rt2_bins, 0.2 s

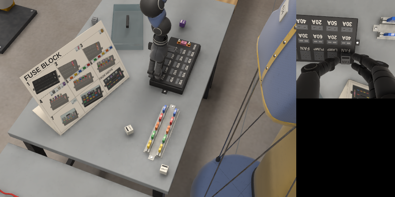R 515 -251 83, 2 1 -100, 27 96 1, 34, tips 0 -29 176, 15 28 178, -15 28 178. Base. Camera 462 737 1251, 6 -58 -81, -99 -10 0

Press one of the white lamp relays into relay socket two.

0 130 134 138 128 130 124 183 128 126 128 128 130 128 128 129 128 128 128 128
